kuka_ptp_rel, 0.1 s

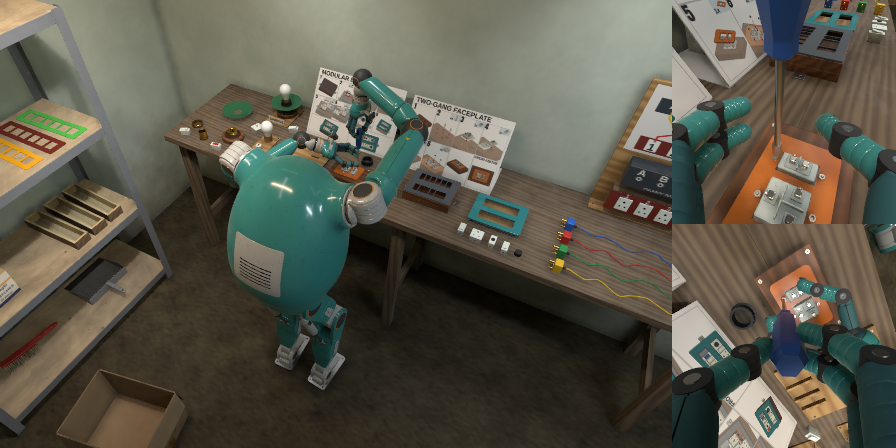R joints 112 31 -66 75 97 -100 -84, 502 24 1042, -1 1 -100, -90 43 1, 14, tips 0 -15 146, 12 17 146, -12 15 146. L joints 34 34 -17 113 75 -51 57, 492 31 915, 37 -87 -33, -92 -39 -1, 50, tips 0 34 145, 12 -33 147, -12 -33 147. Torso joints 449. Base. Camera -874 -666 2171, 59 34 -73, 50 -87 0

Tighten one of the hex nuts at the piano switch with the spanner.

R: PTP_REL {A1 -0.12, A2 -0.56, A3 0.43, A4 -0.40, A5 -0.79, A6 -0.77, A7 -11.96}
R: GRIP(0.4)
L: GRIP(50.4)
